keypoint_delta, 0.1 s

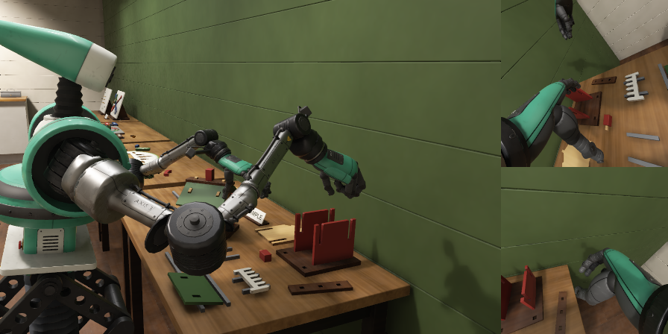R 222 282 982, 14 87 47, 98 -5 -21, 29, tips 15 25 124, 24 68 125, 7 69 125, -10 41 66, -21 39 60. L -12 380 1228, 24 97 -4, -78 22 58, 96, tips 15 27 114, 21 -121 114, 4 -122 116, -12 -122 112, -28 -117 92. Base. Camera 576, 0 23 97, 100 -2 0

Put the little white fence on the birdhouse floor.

R489491524479502490472504506t500500500i500500500m500500500r500500499l500500500 L512528458494497511476511485t500500500i500499500m500501499r500500500l500498499 B500500500
